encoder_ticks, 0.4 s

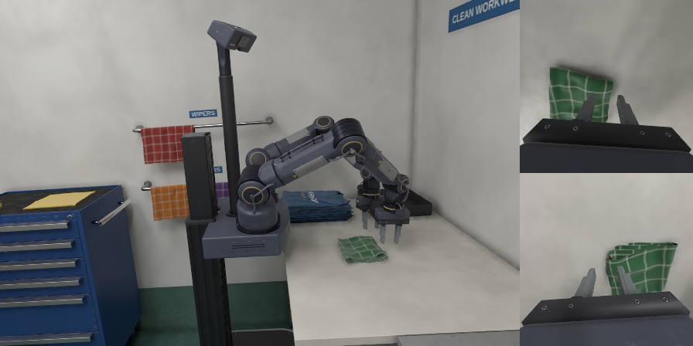R joints 7 59 20 83 -42 53 -57, 536 -123 871, -5 9 -100, -100 -1 5, 39. L joints 4 66 32 84 -55 56 -28, 511 19 871, -3 -10 -99, 99 14 -5, 39. Torso joints 578. Base. Camera 120 -1312 1420, -3 97 -22, 100 2 -7
2131,2717,2273,2987,1576,2646,1403,39,2088,2798,2415,3002,1421,2683,1726,39,578,0,0,2048

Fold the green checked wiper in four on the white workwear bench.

2126,2756,2251,2996,1556,2597,1425,39,2097,2839,2396,2989,1398,2657,1688,39,578,0,0,2048
